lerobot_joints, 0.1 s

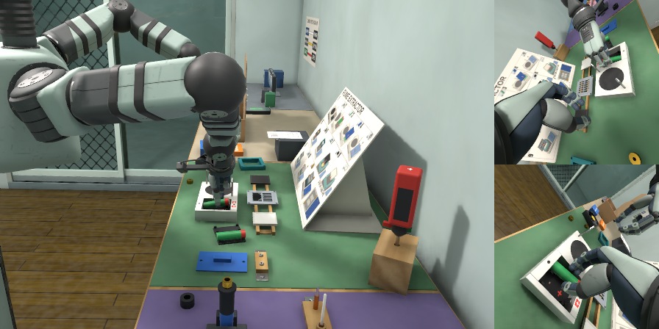R joints 113 52 45 124 23 7 -88, 425 -139 38, 3 -2 -100, 50 86 0, 22, tips 12 20 105, 20 54 104, 4 54 104, -9 36 47. L joints 120 18 44 89 12 -28 -79, 527 10 126, 0 0 -100, -20 98 0, 20, tips 12 -23 105, 20 -55 106, 5 -56 105, -9 -34 56. Torso joints 714. Base. Camera -8 -966 495, 49 79 -36, 85 -52 3
{"right_j1.pos": 113.2, "right_j2.pos": 51.6, "right_j3.pos": 45.1, "right_j4.pos": 123.7, "right_j5.pos": 23.3, "right_j6.pos": 7.1, "right_j7.pos": -87.8, "right_grip.pos": 27, "right_thumb_x.pos": 12.5, "right_thumb_y.pos": 19.9, "right_thumb_z.pos": 104.6, "right_index_x.pos": 19.5, "right_index_y.pos": 53.9, "right_index_z.pos": 104.3, "right_middle_x.pos": 4.5, "right_middle_y.pos": 54.3, "right_middle_z.pos": 104.0, "right_ring_x.pos": -8.5, "right_ring_y.pos": 35.6, "right_ring_z.pos": 46.7, "left_j1.pos": 119.8, "left_j2.pos": 17.6, "left_j3.pos": 44.3, "left_j4.pos": 89.1, "left_j5.pos": 12.2, "left_j6.pos": -27.9, "left_j7.pos": -78.8, "left_grip.pos": 25, "left_thumb_x.pos": 12.1, "left_thumb_y.pos": -23.0, "left_thumb_z.pos": 104.7, "left_index_x.pos": 19.9, "left_index_y.pos": -55.4, "left_index_z.pos": 105.6, "left_middle_x.pos": 5.3, "left_middle_y.pos": -55.9, "left_middle_z.pos": 105.1, "left_ring_x.pos": -8.7, "left_ring_y.pos": -33.9, "left_ring_z.pos": 55.7, "t1.pos": 714.1, "forward.pos": 0.0, "left.pos": 0.0, "turn_left.pos": 0.0}

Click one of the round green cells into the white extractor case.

{"right_j1.pos": 113.8, "right_j2.pos": 51.8, "right_j3.pos": 45.3, "right_j4.pos": 123.6, "right_j5.pos": 23.7, "right_j6.pos": 6.3, "right_j7.pos": -86.1, "right_grip.pos": 36, "right_thumb_x.pos": 12.3, "right_thumb_y.pos": 20.4, "right_thumb_z.pos": 104.6, "right_index_x.pos": 20.4, "right_index_y.pos": 62.3, "right_index_z.pos": 105.5, "right_middle_x.pos": 3.6, "right_middle_y.pos": 61.2, "right_middle_z.pos": 106.9, "right_ring_x.pos": -8.5, "right_ring_y.pos": 35.7, "right_ring_z.pos": 46.6, "left_j1.pos": 119.8, "left_j2.pos": 17.6, "left_j3.pos": 44.2, "left_j4.pos": 89.0, "left_j5.pos": 12.2, "left_j6.pos": -28.0, "left_j7.pos": -78.8, "left_grip.pos": 25, "left_thumb_x.pos": 12.2, "left_thumb_y.pos": -23.1, "left_thumb_z.pos": 103.9, "left_index_x.pos": 20.1, "left_index_y.pos": -55.7, "left_index_z.pos": 104.8, "left_middle_x.pos": 5.2, "left_middle_y.pos": -56.1, "left_middle_z.pos": 105.2, "left_ring_x.pos": -8.7, "left_ring_y.pos": -33.9, "left_ring_z.pos": 55.8, "t1.pos": 714.0, "forward.pos": 0.1, "left.pos": 0.1, "turn_left.pos": 0.0}
